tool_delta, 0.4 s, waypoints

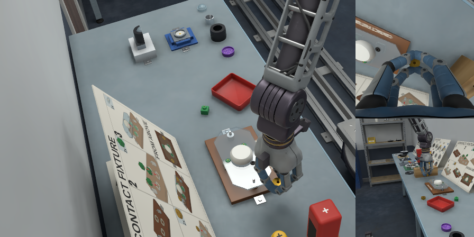R 87 854 581, 0 100 0, 67 0 -75, 0, tips 19 -4 146, 18 3 146, -18 3 145, -18 -4 146. Base. Camera 924, -12 72 68, 99 16 0

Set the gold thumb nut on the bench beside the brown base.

R509534522500500590500t500508496i500488494m500490495r500511495 B500500500
